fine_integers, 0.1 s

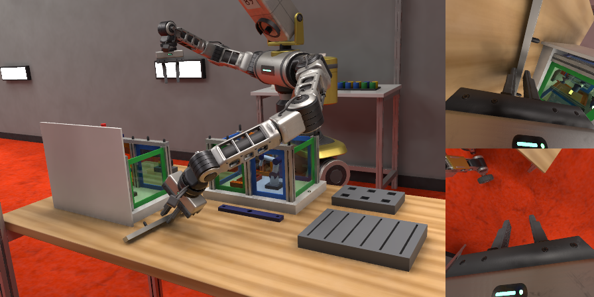R 380 -400 315, 0 0 -100, 100 -9 0, 39. L 563 361 25, 40 -55 -73, 43 -59 68, 16. Base. Camera 723 1487 477, -27 -93 -24, -95 29 -7
37980,-40008,31540,23149,21231,26,3895,56279,36058,2481,22986,7480,2978,1568,0,0,0

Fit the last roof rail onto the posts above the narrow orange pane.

37973,-40007,31546,23148,21231,26,3895,55826,36657,2582,22990,7472,2952,1565,-1,-2,-3
